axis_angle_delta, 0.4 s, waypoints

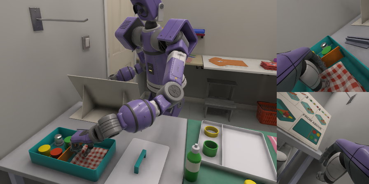R 280 -304 813, 61 22 -76, 72 26 65, 22, tips 15 28 124, 23 66 125, 6 66 125, -10 40 66. L 600 222 856, 12 -17 -98, -56 80 -21, 20, tips 15 -29 124, 24 -65 126, 6 -65 126, -10 -40 66. Base. Camera 783 827 1388, -56 -72 -40, -79 61 2

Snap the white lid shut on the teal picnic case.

right position: 0.0 0.0 0.0; thumb: 0.0 0.0 0.0; middle: 0.0 0.0 0.0; ring: 0.0 0.0 0.0
left position: -1.6 2.0 6.9; rotation: 0.57 0.81 0.14 0.6; gripper: 3.4; thumb: 0.0 0.9 0.0; index: 0.0 -0.8 0.0; middle: 0.0 -0.8 0.0; ring: 0.0 0.0 0.0
base: 0.0 0.0 0.0
